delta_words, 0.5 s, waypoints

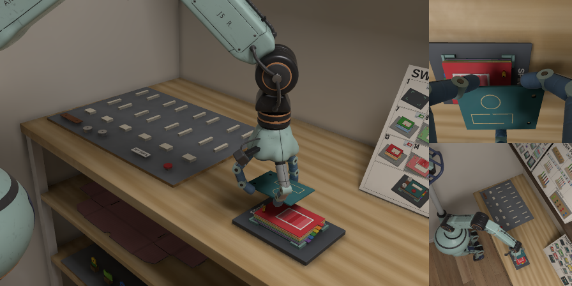R 120 504 801, 3 100 1, -27 -1 96, 86, tips 0 -37 138, 33 17 138, -67 40 148. Base. Camera 580, 1 44 90, 100 -2 0

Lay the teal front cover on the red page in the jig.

R right 16 near 36 tipaway 0 close 15t500501500i498501500m506496502
